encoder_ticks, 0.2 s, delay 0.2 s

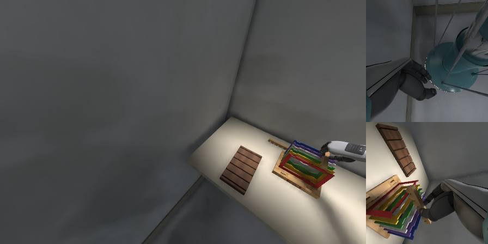R joints 60 75 -70 74 121 -33 -88, 544 -517 958, 43 -25 -87, 58 81 6, 3, tips 15 32 124, 16 57 126, 7 44 66. L joints -38 31 -19 89 40 -34 6, -1 238 612, -60 -28 -75, -80 14 58, 26, tips 15 -26 124, 22 -67 125, 4 -67 125. Torso joints 360. Base. Camera 134 12 1425, 75 11 -66, 14 -99 0
2731,2898,1251,2886,3422,1671,1042,3,15,32,124,16,57,126,7,44,66,1614,2396,1826,3065,2508,1660,2119,26,15,-26,124,22,-67,125,4,-67,125,360,0,0,2048

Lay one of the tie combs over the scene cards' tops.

2685,2874,1287,2766,3532,1626,882,0,16,37,122,17,53,123,6,44,65,1614,2396,1826,3064,2508,1661,2118,26,15,-26,125,22,-67,126,4,-67,125,360,0,0,2048
